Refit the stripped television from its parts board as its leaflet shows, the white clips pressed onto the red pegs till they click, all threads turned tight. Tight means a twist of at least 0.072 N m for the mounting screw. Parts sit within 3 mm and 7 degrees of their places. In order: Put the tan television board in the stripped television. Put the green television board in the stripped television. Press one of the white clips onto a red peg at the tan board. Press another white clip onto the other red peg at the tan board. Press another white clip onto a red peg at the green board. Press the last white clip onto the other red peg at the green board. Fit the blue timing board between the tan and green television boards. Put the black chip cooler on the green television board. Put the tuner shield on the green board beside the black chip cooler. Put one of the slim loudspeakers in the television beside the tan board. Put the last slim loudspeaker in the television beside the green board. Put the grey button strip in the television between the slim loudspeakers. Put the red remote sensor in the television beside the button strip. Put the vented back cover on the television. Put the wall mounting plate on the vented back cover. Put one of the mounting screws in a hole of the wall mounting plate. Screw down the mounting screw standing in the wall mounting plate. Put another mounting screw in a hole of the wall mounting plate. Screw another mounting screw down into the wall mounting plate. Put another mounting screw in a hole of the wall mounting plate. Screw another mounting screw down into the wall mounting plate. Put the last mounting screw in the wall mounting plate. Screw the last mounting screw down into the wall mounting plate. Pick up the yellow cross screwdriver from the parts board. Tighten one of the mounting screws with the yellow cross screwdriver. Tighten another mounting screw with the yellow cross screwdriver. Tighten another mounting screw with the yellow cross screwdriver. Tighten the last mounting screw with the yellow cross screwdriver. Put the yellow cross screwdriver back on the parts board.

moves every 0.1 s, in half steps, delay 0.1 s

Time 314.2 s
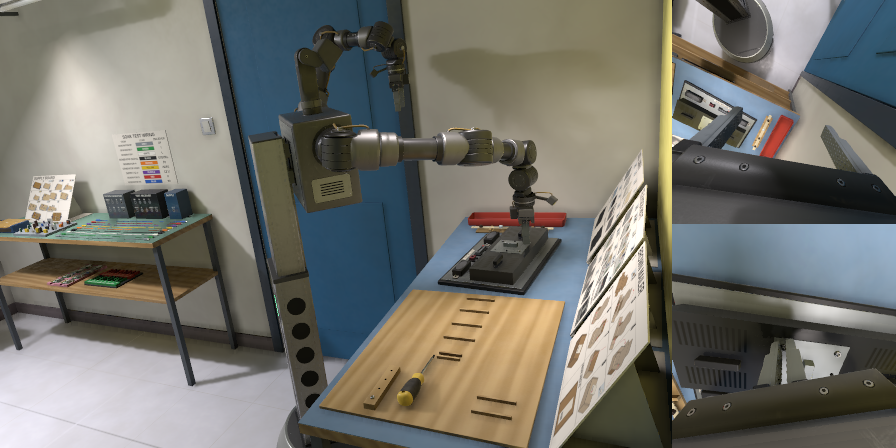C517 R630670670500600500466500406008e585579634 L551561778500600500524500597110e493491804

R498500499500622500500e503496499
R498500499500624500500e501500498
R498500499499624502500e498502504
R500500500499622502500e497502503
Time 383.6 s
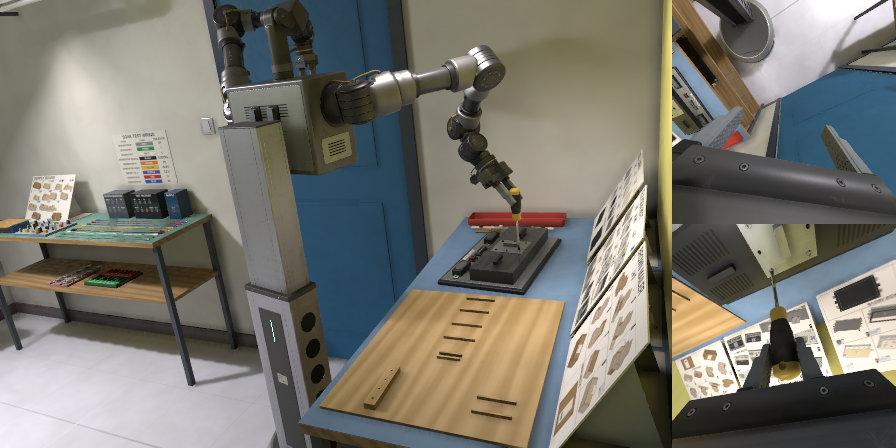C517 R620630654545577455571500571032e601528655 L469532790500600500464500593110e407462778

R499514502520500519500
R499514502523500523500
R499514502525500524500
R499514502525500524500
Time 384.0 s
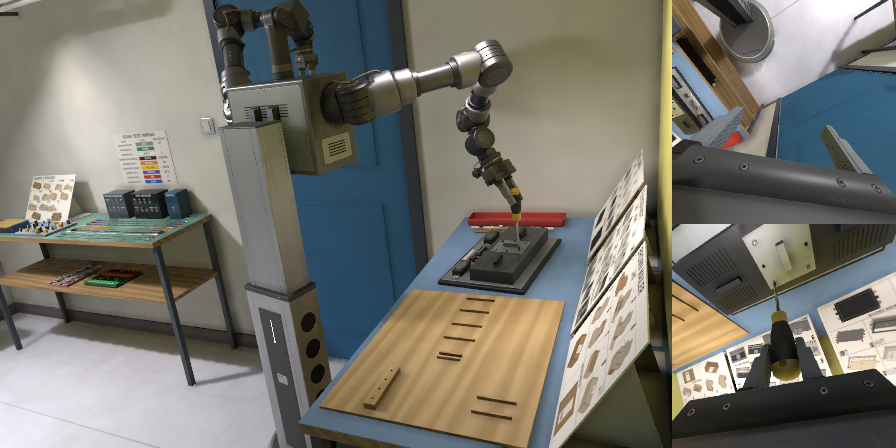C517 R620630654536586465571500571032e603524643 L469532790500600500464500593110e407462778

R500514500524500525500
R498514504524500525500
R498512504525500524500
R498512504525500524500
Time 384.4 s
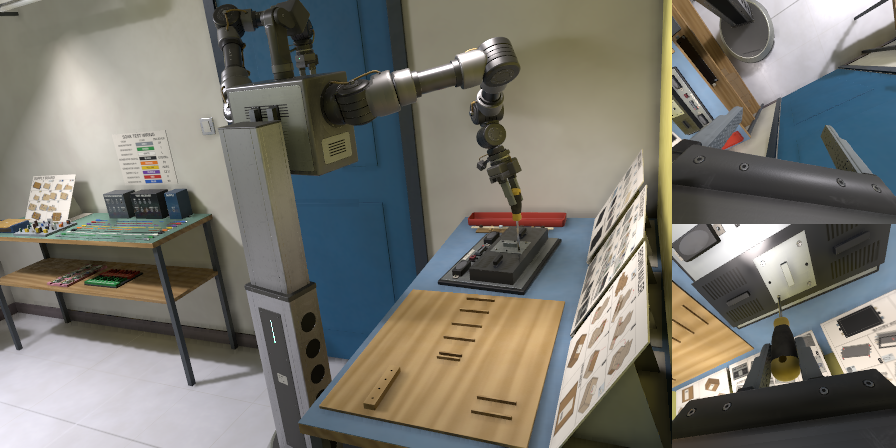C517 R619630654522595478571500571032e604523627 L469531790500600500464500593110e407462778

R501514503527500524500
R501512503526500526500
R499512502525500524500
R498512504525500524500
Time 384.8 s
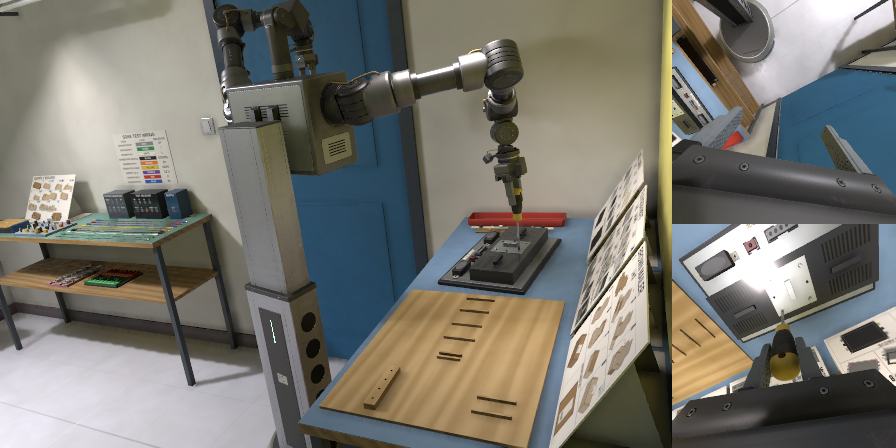C517 R619631655507599492571500570032e602524614 L469531790500600500464500593110e407462778

hold
R501512503507500505500
R499512502501500498500
hold
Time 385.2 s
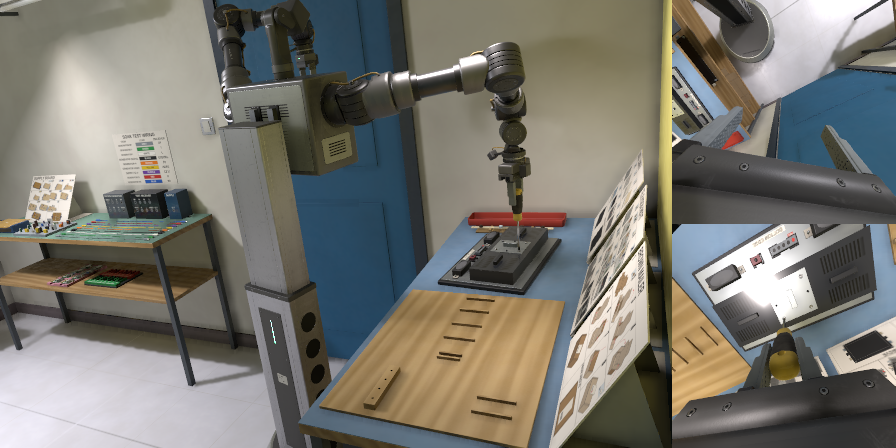C517 R619631655500600500571500570031e601526608 L469531790500600500464500593110e407462778

hold
hold
R504510502502518501500e501516494
R504510502502542501500e499534482
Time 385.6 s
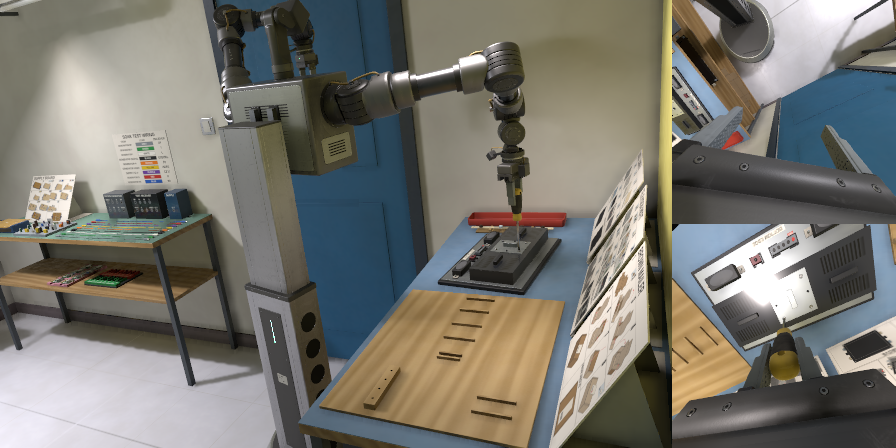C517 R619631655501600499572500570031e601526609 L469531790500600500464500593110e407462778

R506508502503574499500e498544475
R504508502503598499500
R506508501503610499500
R504508500503612497500
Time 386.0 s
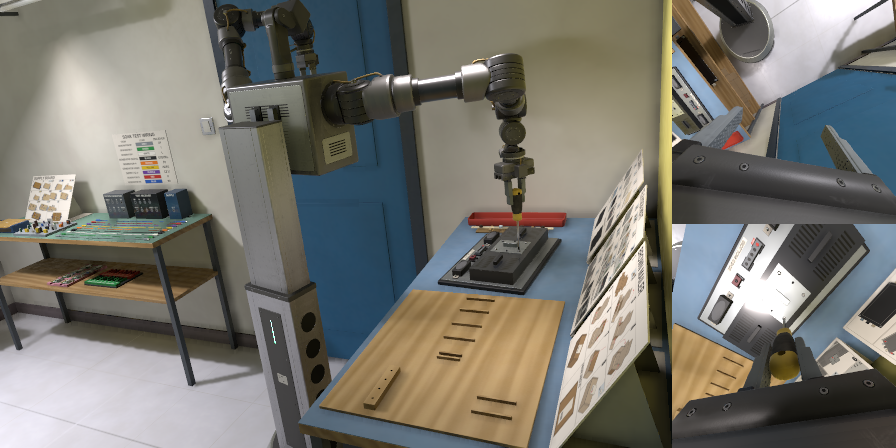C517 R619631655500600499595500530031e601532606 L469531790500600500464500593110e407462778

R504508500503614497500
R506508501503614497500
R506508501503614499500
R506508501503614499500e498506495
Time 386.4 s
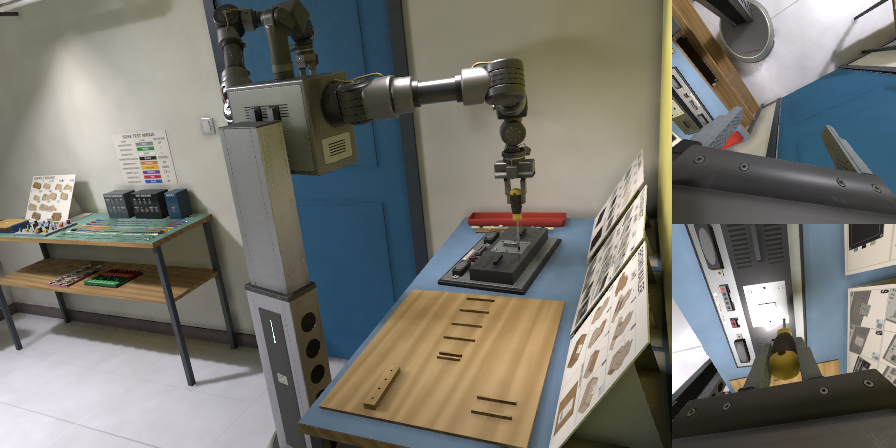C517 R620631655500600499583499444031e601534605 L469531790500600500464500593110e407462778

R505508498502612496500e500502496
R505508498502614496500
R503508497502614496500
R503508497501614498500e500506496
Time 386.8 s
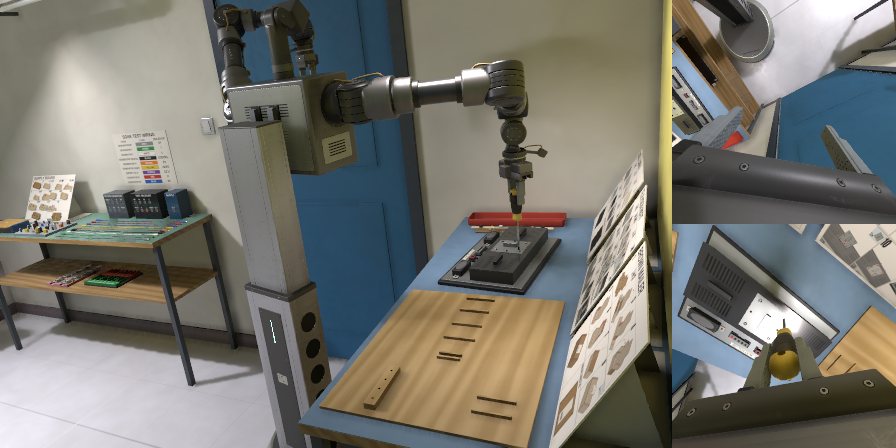C517 R620631655500600499518499402031e601535604 L469531790500600500464500593110e407462778

R503508497501614498500e499504497
R503508497501616498500e499502497
R501508498501612498500
R501508498501614498500
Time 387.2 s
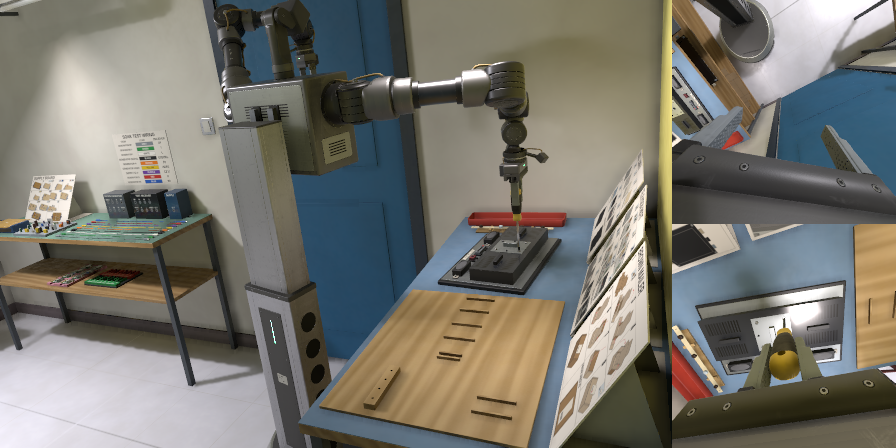C517 R620631654500600499441499419031e600536604 L469531790500600500464500593110e407462778

R501508498501614498500
R501508498501614498500
R500508500501616498500
R500508500501612498500e502504501
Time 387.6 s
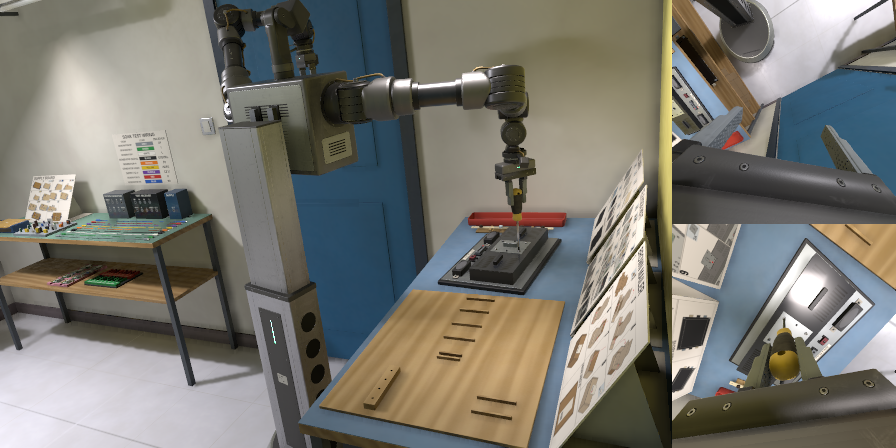C517 R619631654500600499401500486031e600538603 L469531790500600500464500593110e407462778

R503500499500486500500e500500500
hold
hold
hold
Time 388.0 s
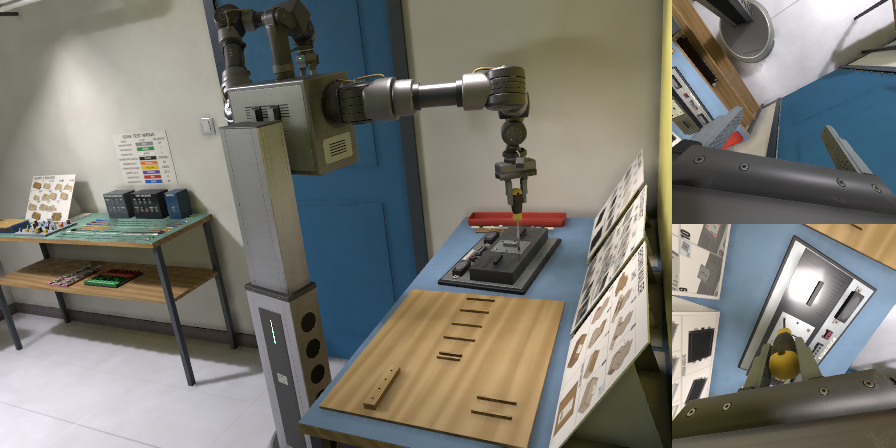C517 R620631654500600499401499490031e600538602 L470532790500600500464500593110e407462778

hold
R498500499501510498500
R496500498502520496500
R498496499501516498500
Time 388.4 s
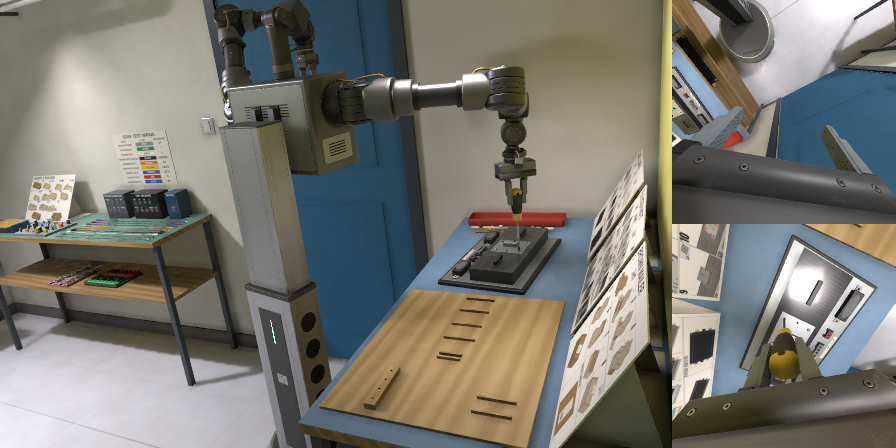C517 R619631654500600499400500492031e600538602 L469531790500600500464500593110e407462778

R500492500
R500486500
R500482500500496500500
R504484506500478500500
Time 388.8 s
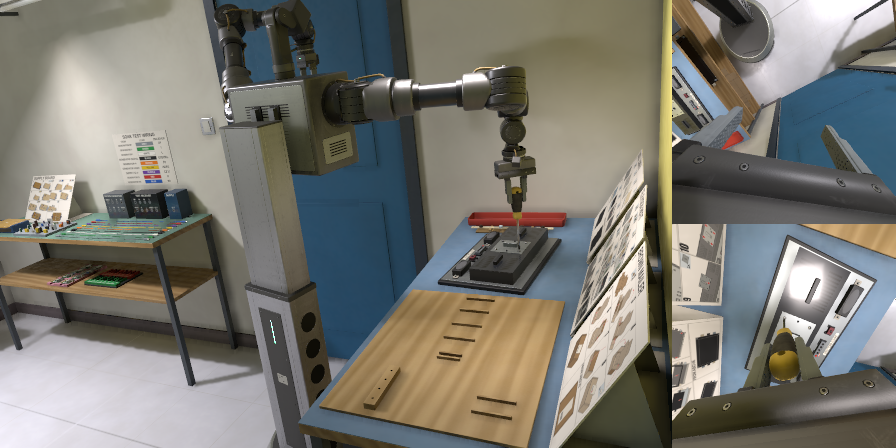C517 R619629653501600500400501499031e600538601 L470531790500600500464500593110e407462778

R509488515500454500500
R517492527500424500500
R524496536500400500500e511488540
R528500542500388500500e512490549
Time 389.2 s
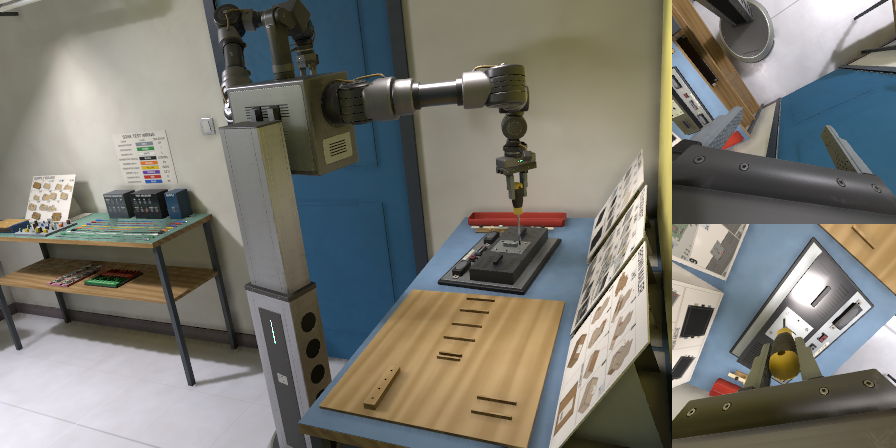C517 R622627657500600500408501460031e600537604 L470531790500600500464500593110e407462778

R529500545501386498500e509490550
R527500544501386498500e509490550
R525498539501386498500
R520498530501386498500
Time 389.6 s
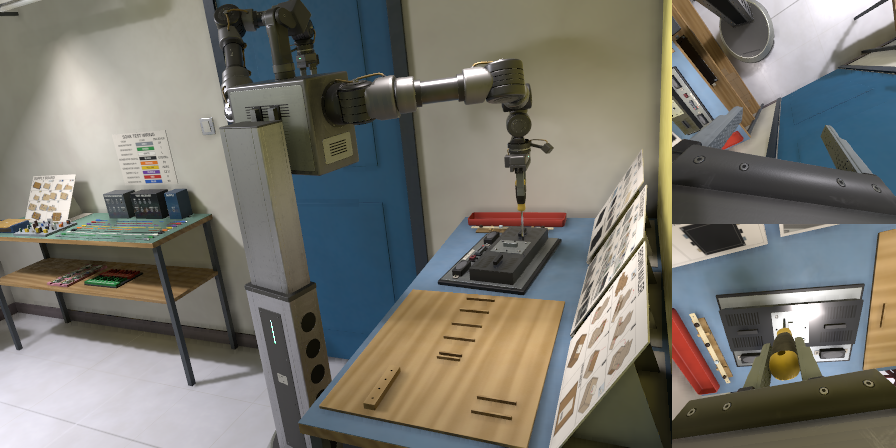C517 R628627666500600501467501406031e603535614 L470532790500600500464500593110e407462778

R513498521500386500500
R506500511500384500500
R500498504500384500500e501482509
R499498502501386498500
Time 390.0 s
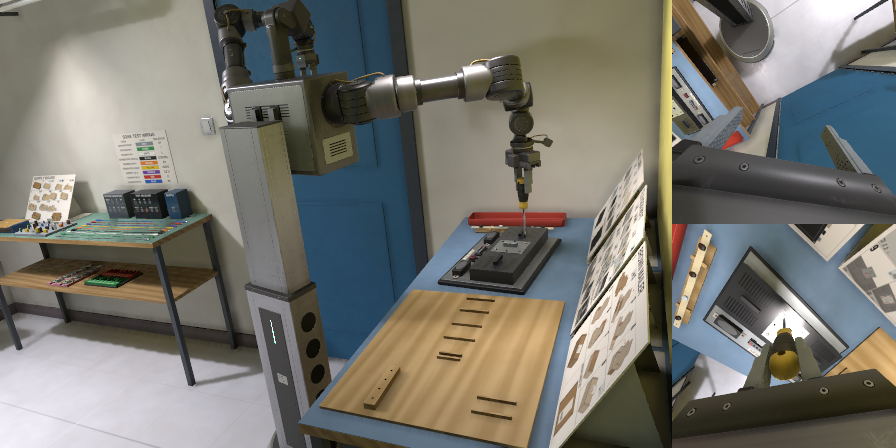C517 R630627670500600501546501411031e604533620 L470532790500600500464500593110e407462778

R497498501500388500500
R496500498500386500500
R497500501500384500500
R498500499500386500500
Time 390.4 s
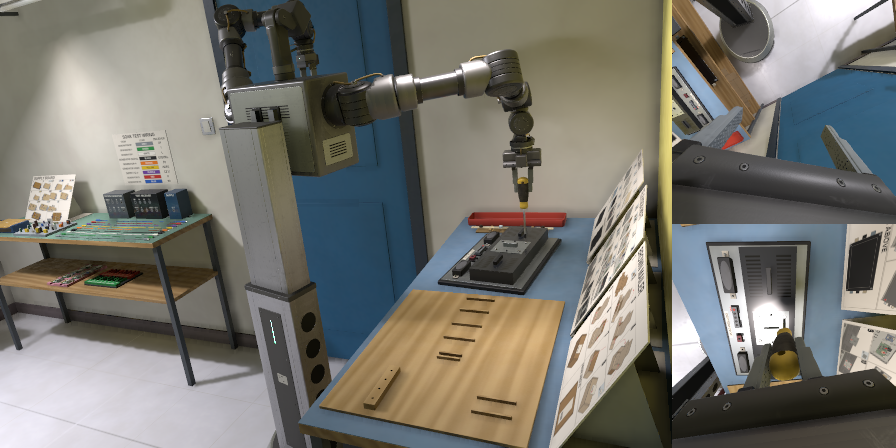C517 R630627670500600501596500473031e604530622 L470531790500600500464500593110e407462778

R498498499499386502500
R498498499500386500500e501504498
R498498499500390500500
R499500497500410500500
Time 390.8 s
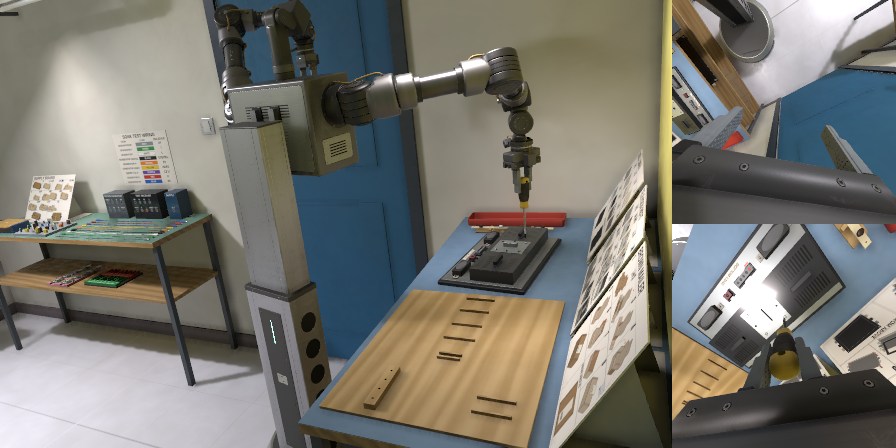C517 R629627670499600500586501552031e604529623 L470531790500600500463500593110e407462778

R500500500500432500500
R499500502500464500500
R500498500500486500500
R500498500
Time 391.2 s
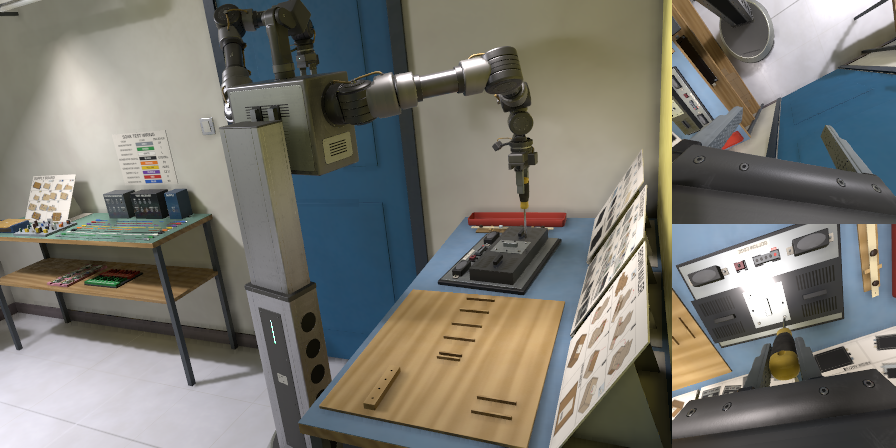C517 R629627670499600499558501581031e604528623 L470532790500600500464500593110e407462778

hold
hold
R500504500
R501510503
R501512503
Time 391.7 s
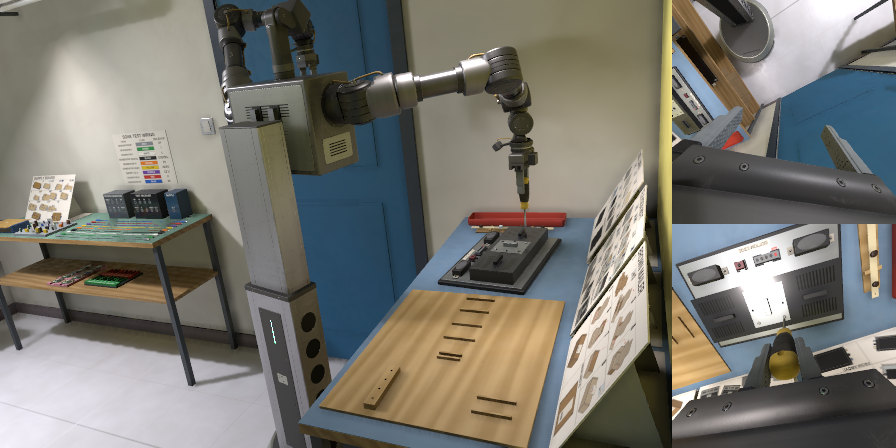C517 R630627670499600500558501582031e604528623 L470531790500600500464500593110e407462778

R499510502
R498506499
hold
hold
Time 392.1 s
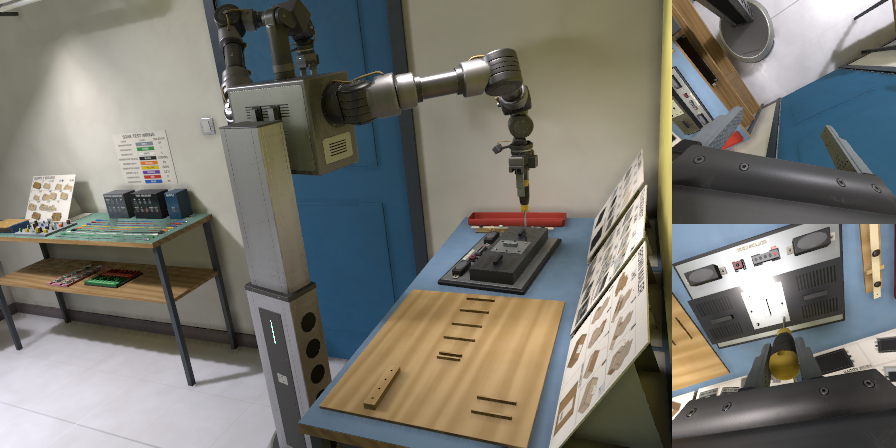C517 R630629670499600499558501582031e604530624 L470532790500600500464500593110e407462778

hold
hold
R500502500500504500500
R500504500500508500500
R500506500500510500500
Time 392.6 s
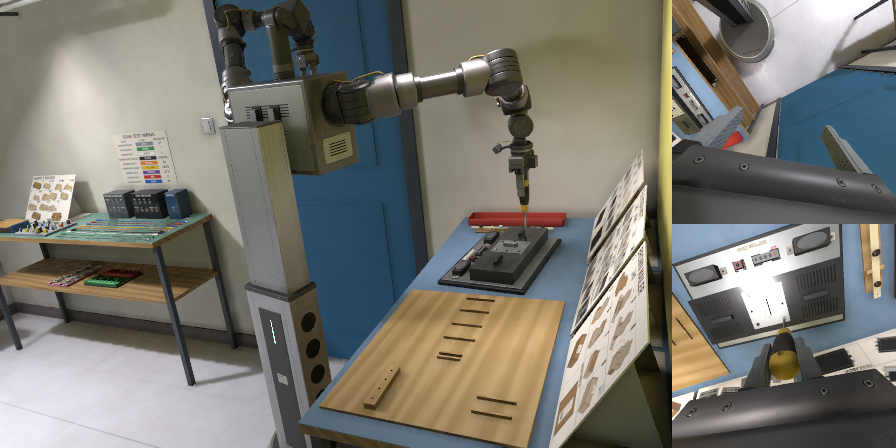C517 R630629670499600500559501581031e604530624 L470532790500600500464500593110e407462778

R500506500500508500500
R500506500500508500500
R500504500500512500500
R500506500500526500500
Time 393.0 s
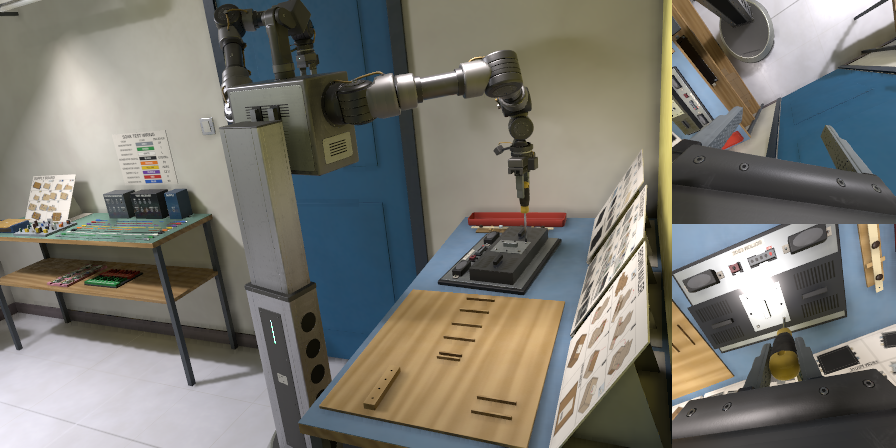C517 R630631670499600499564501577031e604531624 L470531790500600500464500593110e407462778

R500506500500544500500
R502506501500574500500
R503506499501600503500
R503506499501612503500
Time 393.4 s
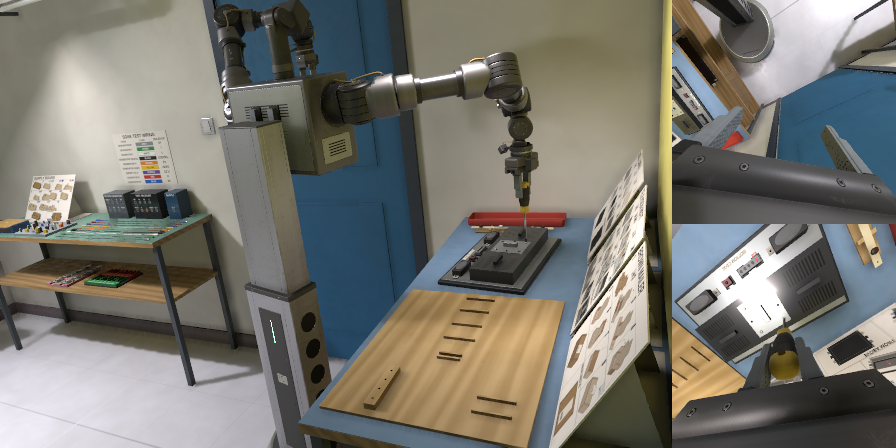C517 R630631671500600499585501553031e604532624 L469532790500600500464500593110e407462778

R503506499500614500500
R500506500500616500500
R501506498502616501500e500510489
R501506498502618501500
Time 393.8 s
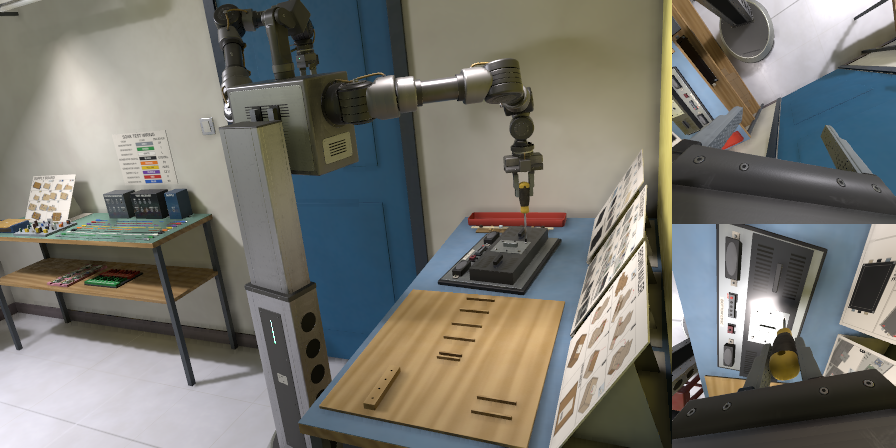C517 R630631670499600500597501476031e604536623 L469531790500600500464500593110e407462778

R501506498501616503500
R500506500501616503500
R500506500501618503500
R500506500502618501500
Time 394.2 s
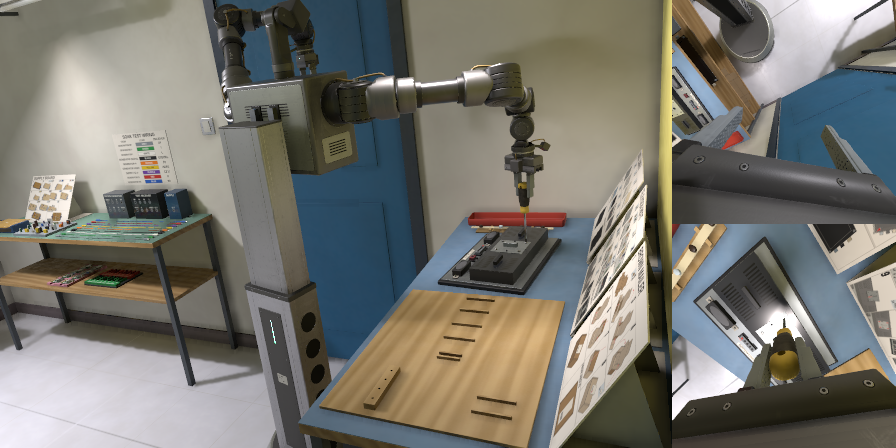C517 R631631670499600500548501412031e604538621 L469531790500600500464500593110e407462778

R498506499502616501500
R498506499502616501500e501510494
R500506500502616501500e500500496
R500506500502616501500
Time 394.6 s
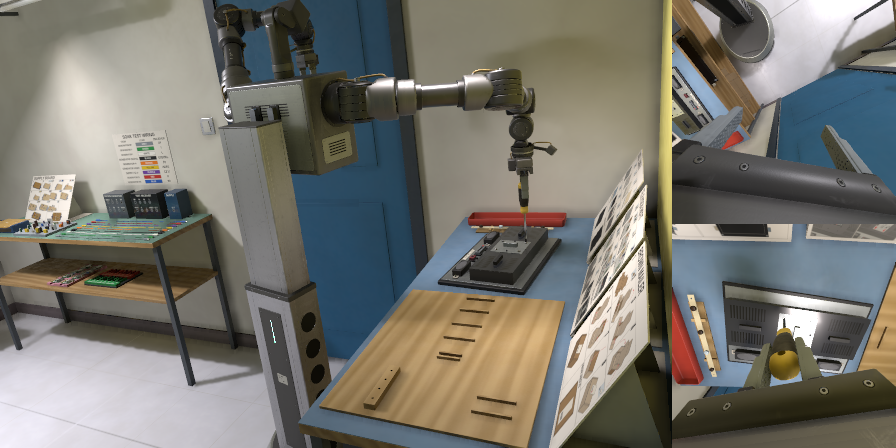C517 R630631669500600500467500405031e604541620 L469531790500600500464500593110e407462778

R500506500502616501500e500504496
R498506499502616501500e500496496
R497506501502618501500
R499506502502618501500e501502498
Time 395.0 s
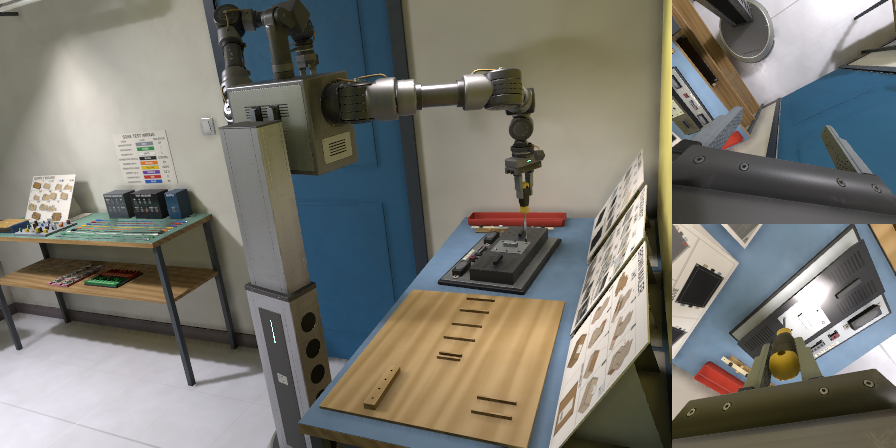C517 R630631669500600500409500459031e604540620 L469531790500600500464500593110e407462778

R499506502502612501500e502500501
R499506502502586501500
R502500501500466500500
hold
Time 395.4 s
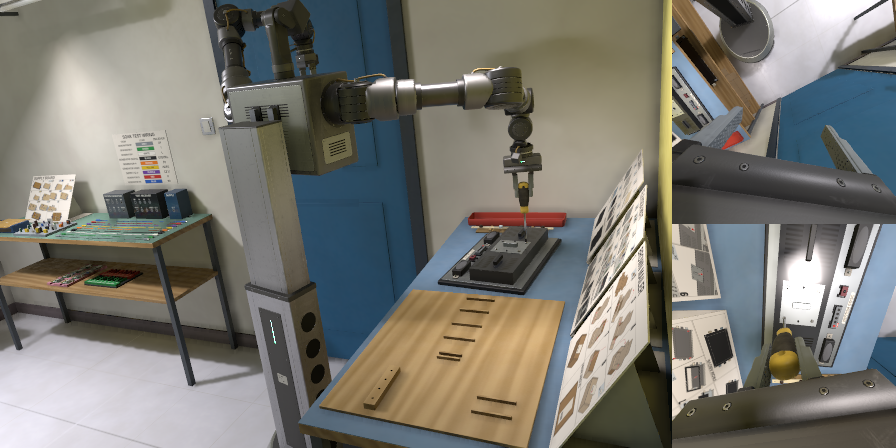C517 R630631669500600500405501531031e604540620 L469531790500600500464500593110e407462778

hold
L500500500
hold
R501500498501506498500
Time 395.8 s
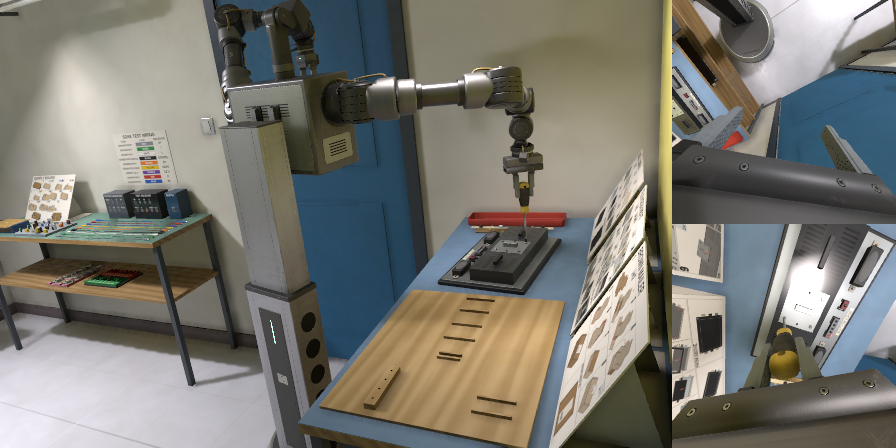C517 R630631669500600500400500504031e604539620 L470532790500600500464500593110e407462778

R499500497503516499500
R499498497503518499500
R499494497
R500488500
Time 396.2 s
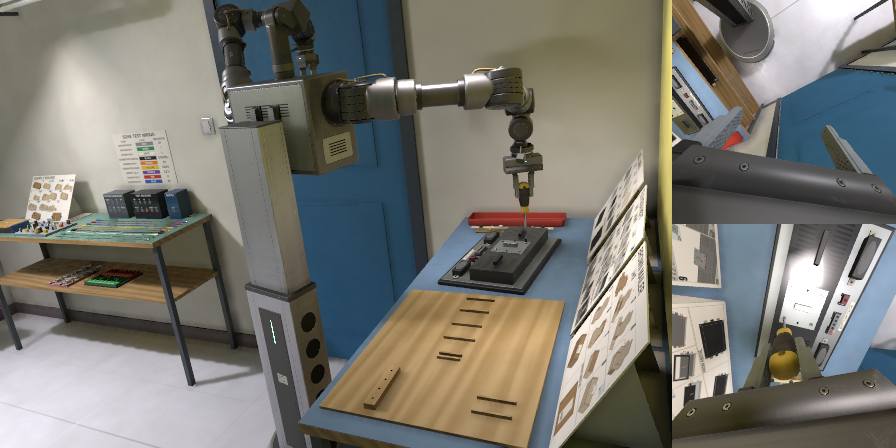C517 R630631669500600501401500513031e604540618 L470532790500600500464500593110e407462778

R500484500e499486497
R497484503500490500500e503480503
R491484507498470499500
R482488512500442500500
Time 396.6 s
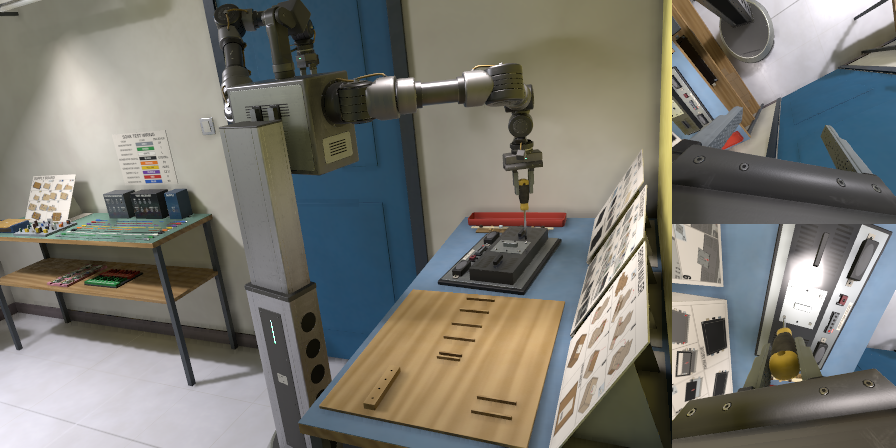C517 R630628669501600501400500508031e604537618 L470531790500600500463500593110e407462778

R474494520500414500500
R466498525500396500500
R459500530500388500500
R459500530500388500500e500488522
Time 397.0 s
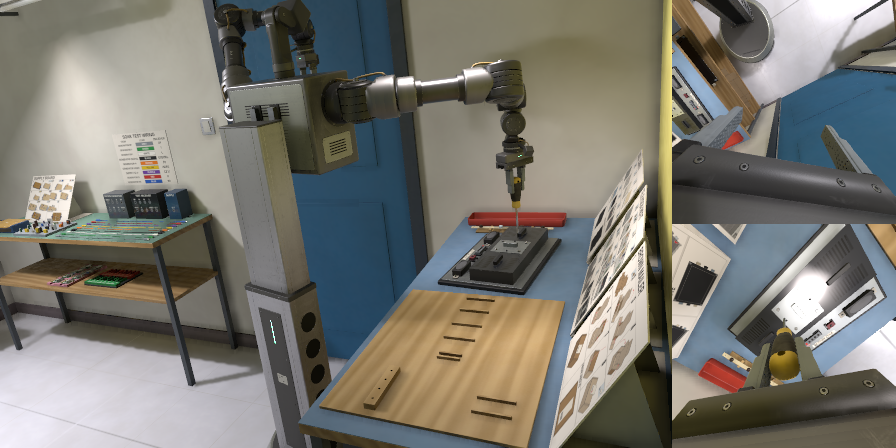C517 R624627673500600501415501448031e604536620 L470532790500600500464500593110e407462779

R462498529500388500500e501486522
R466498525500386500500e501484524
R474498520500386500500
R485500515502388501500
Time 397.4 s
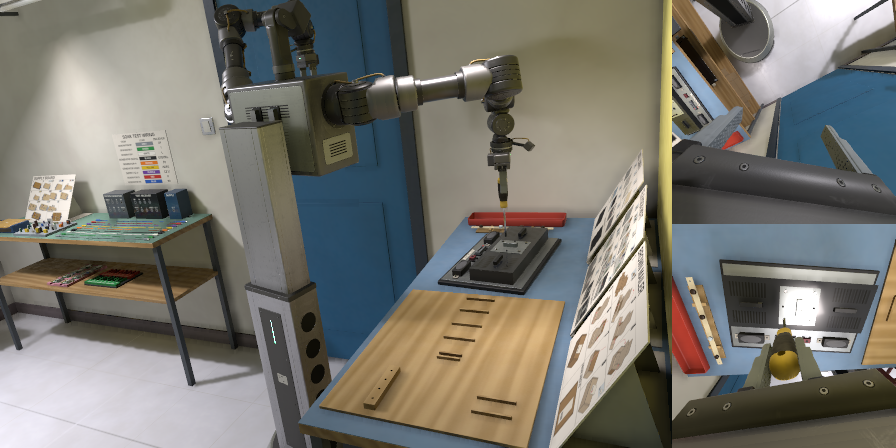C517 R616627679500600500479500402031e604533624 L470531790500600500464500593110e407462778

R492500508500388500500
R498498504500388500500
R499498502500388500500
R497500501500388500500
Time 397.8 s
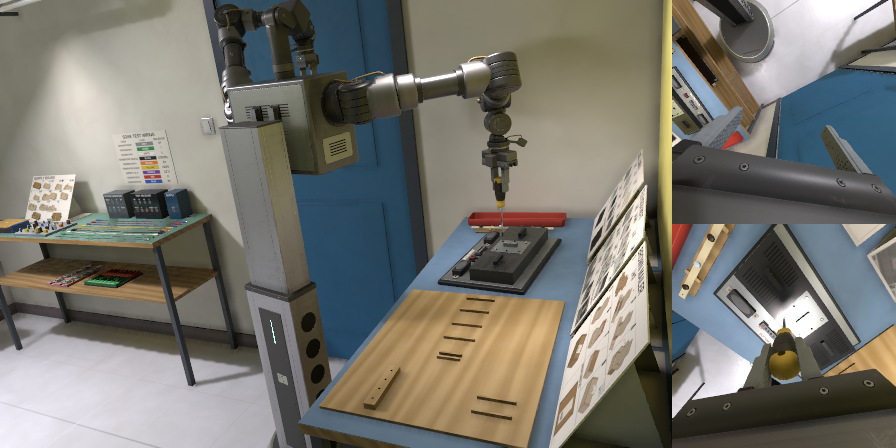C517 R615627681499600500556500417031e604531627 L470532790500600500464500593110e407462778

R497500501500386500500
R497500501500386500500
R496498500502386501500
R496498500500386500500e499484508
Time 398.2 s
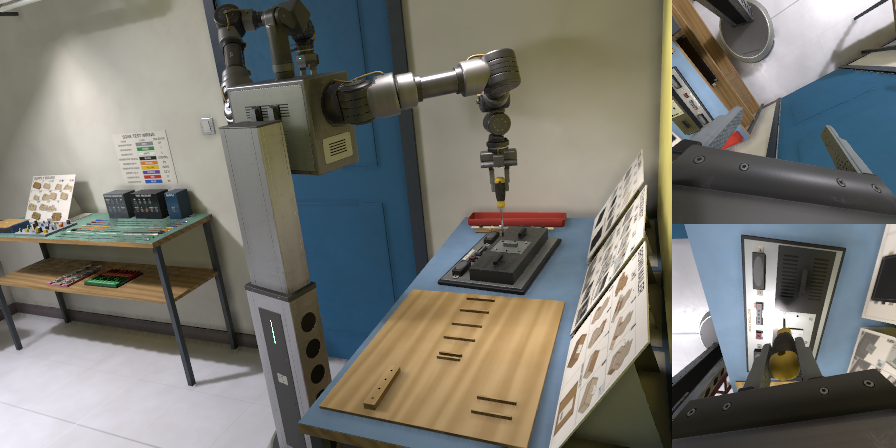C517 R615627681499600499599500483031e604529629 L470532790500600500464500593110e407462778

R496498498500386500500
R498500499500388500500
R497500497500388500500e501506494
R498498499500398500500
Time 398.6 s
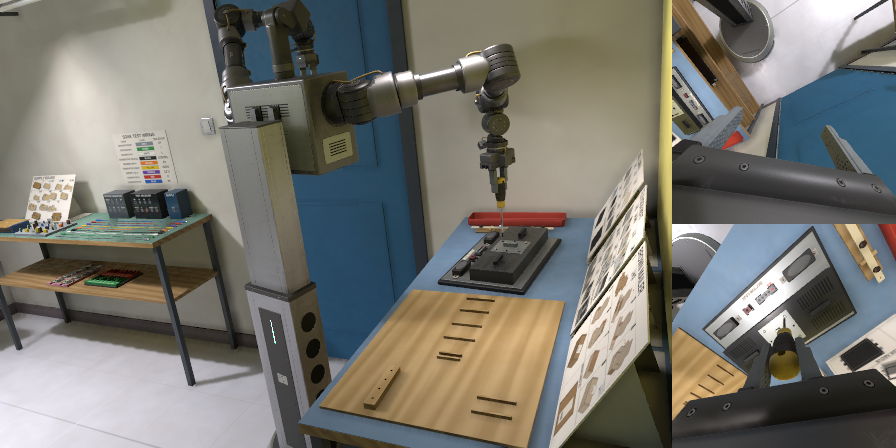C517 R614627681500600499580501560031e604527630 L470532790500600500464500593110e407462778

R499500497500420500500
R498500499500444500500
R498500499500474500500
R500498500500492500500
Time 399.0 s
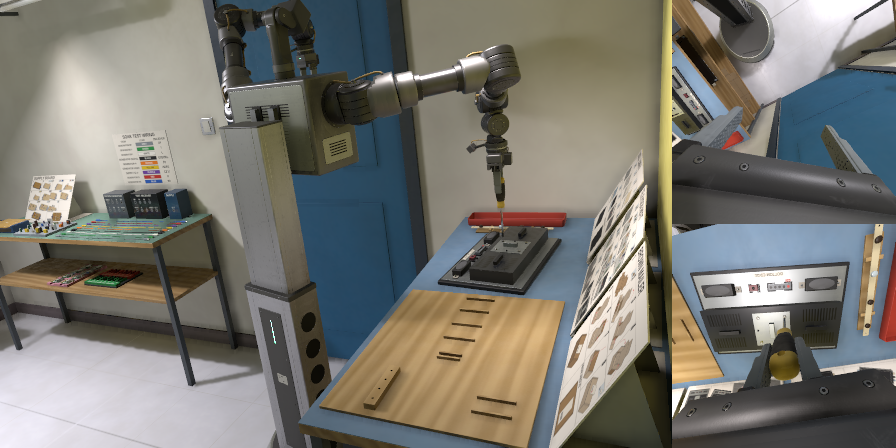C517 R614627680500600499539501592031e604527629 L470532790500600500464500593110e407462778

R500498500
hold
hold
R500504500
R502510501
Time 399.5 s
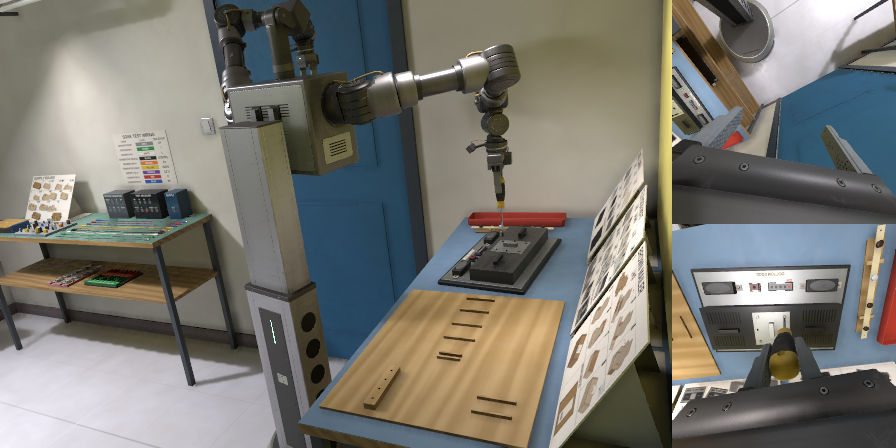C517 R614627680500600499538501592031e604527629 L470532790500600500464500593110e407462778

R501512503
R499510502
hold
hold
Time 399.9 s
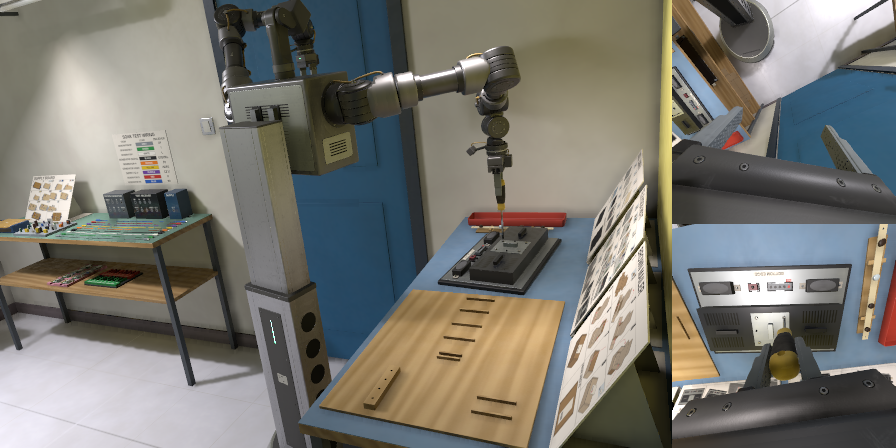C517 R614629681500600499538501592031e604528630 L470532790500600500464500593110e407462778

hold
R500502500500504500500
R499506502500508500500
R499508502500510500500
R501506503500508500500
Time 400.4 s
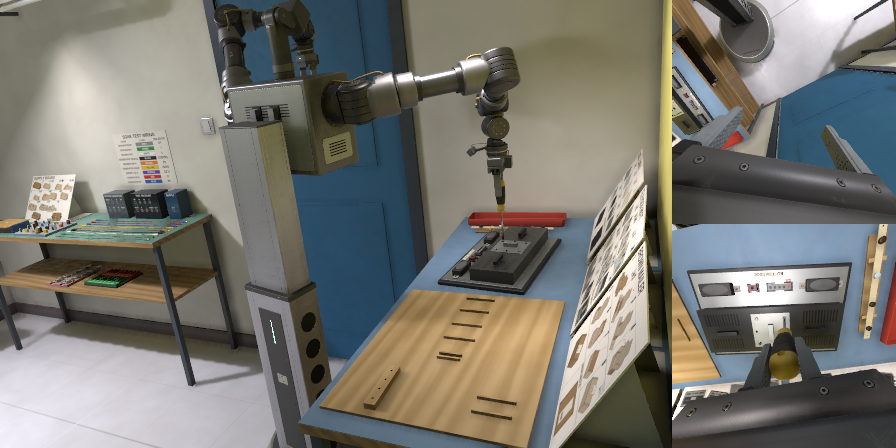C517 R614630681500600499541501591031e604529630 L470532790500600500464500593110e407462778

R501504503500508500500
R500504500502512501500
R500506500503526499500
R500506500502544501500
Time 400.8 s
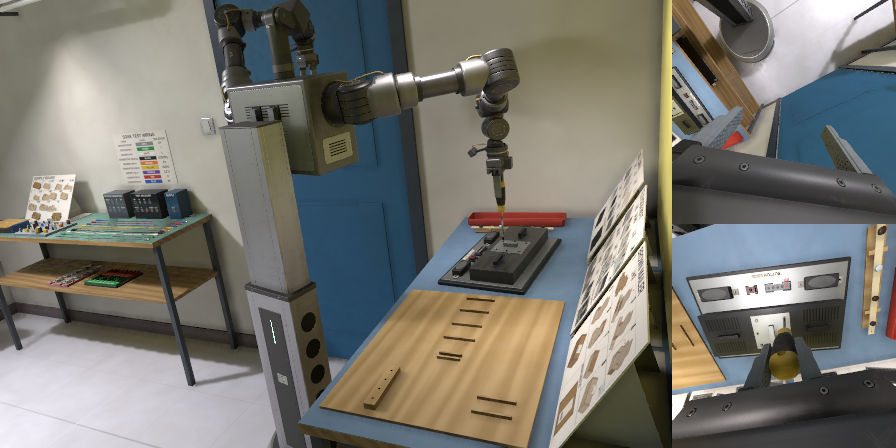C517 R614631681500600498547501588031e604530631 L470532790500600500464500593110e407462778

R501508503502574501500
R501508503502598501500
R502508501502614501500
R502508501502616501500e499516493
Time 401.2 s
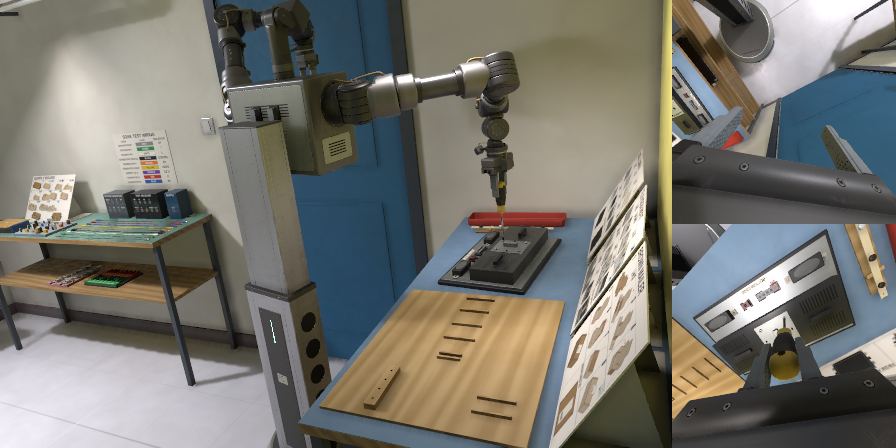C517 R614631681500600498583501556031e604532630 L469532790500600500464500593110e407462778

R502508501502616501500e501514492
R502506501502616501500e501514492
R503506499502614501500
R503506499501614503500
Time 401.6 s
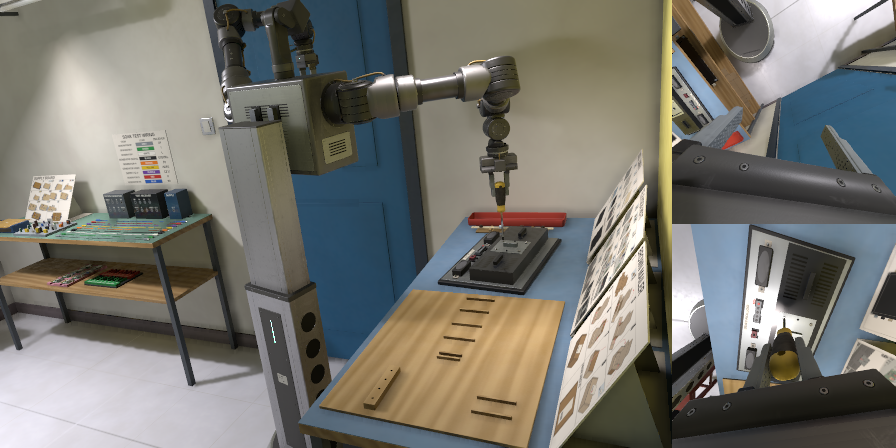C517 R615631681500600499597500477031e604534629 L469532790500600500463500593110e407462779

R501506498502618501500
R501506498502616501500
R499506497502616501500
R498506499504616502500e501512487
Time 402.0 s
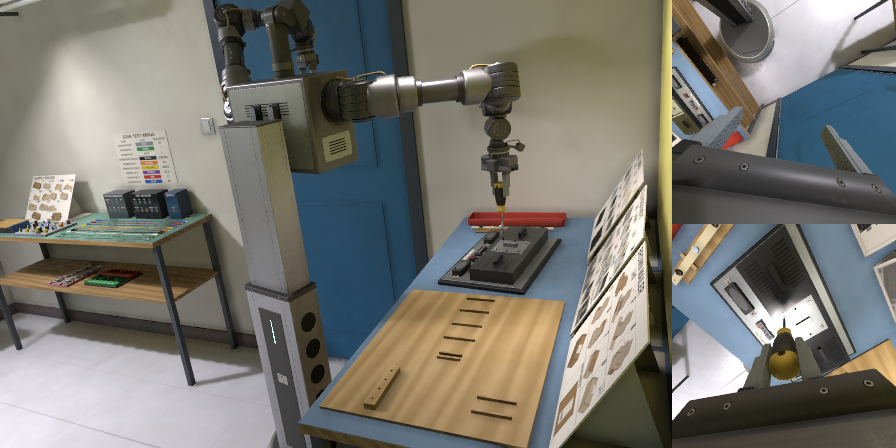C517 R615631681499600499550500413031e604538627 L469532790500600500464500593110e407461779

R498506499502616501500
R500506500503616503500
R498506499503616503500
R498506499504616502500e501508492
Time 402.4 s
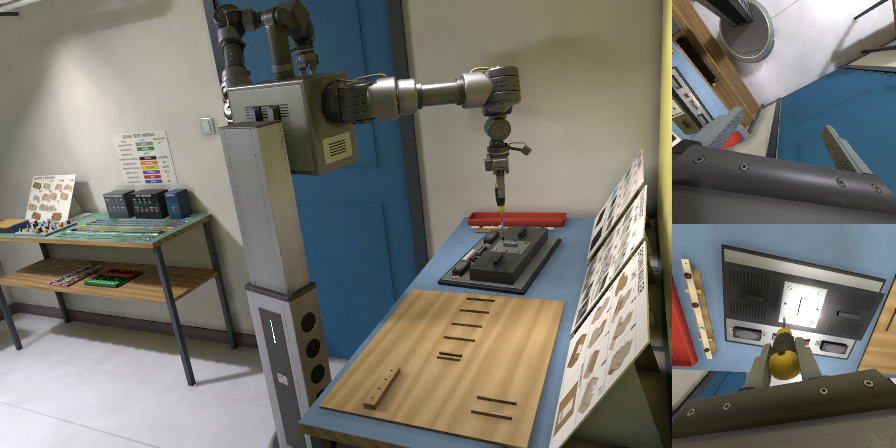C517 R615631680500600500471500404031e604540626 L469531790500600500464500593110e407462778

R497506501502616501500e500494496
R497506501502616501500
R497506501502614501500
R497506501504612502500e502506496
